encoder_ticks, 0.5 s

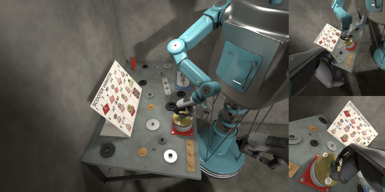R joints 70 0 -104 93 41 -106 137, 390 5 102, 0 0 -100, 77 -64 0, 9, tips 18 29 107, 18 62 109, 7 45 63. L joints 40 87 -38 113 113 -63 -46, 373 350 283, 0 0 -100, -42 91 0, 14, tips 17 -27 106, 17 -68 108, 6 -44 74. Torso joints 429. Base. Camera 692 438 757, -18 -71 -69, -93 35 -12
2843,2045,864,3102,2515,843,3608,9,18,29,107,18,62,109,7,45,63,2504,3036,1621,3330,3337,1328,1519,14,17,-27,106,17,-68,108,6,-44,74,429,0,0,2048

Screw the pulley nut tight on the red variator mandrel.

2958,2176,727,3282,2385,1166,3310,15,17,25,107,17,68,108,7,44,70,2503,3035,1621,3329,3337,1329,1518,15,17,-26,107,17,-68,107,6,-44,74,430,0,0,2048
